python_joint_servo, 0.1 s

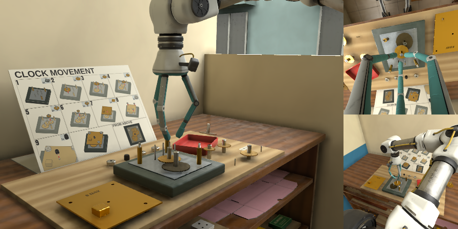R joints 126 21 -112 110 112 -73 30, 546 2 119, 0 -1 -100, 64 76 -1, 24, tips 0 -18 199, 16 9 199, -16 9 199. Torso joints 255. Base. Camera 31 577 320, 65 -73 -20, -75 -67 0
arm.servo_j([2.193, 0.373, -1.951, 1.917, 1.958, -1.268, 0.524])
arm.gripper.move(0.024)
arm.move_thumb(0.000, -0.018, 0.199)
arm.move_index(0.016, 0.009, 0.199)
arm.move_middle(-0.016, 0.009, 0.199)
torso.move(0.255)
base.move(0.000, 0.000, 0.000)

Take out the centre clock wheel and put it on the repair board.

arm.servo_j([2.158, 0.360, -1.993, 1.928, 1.907, -1.209, 0.630])
arm.move_index(0.015, 0.010, 0.199)
torso.move(0.257)
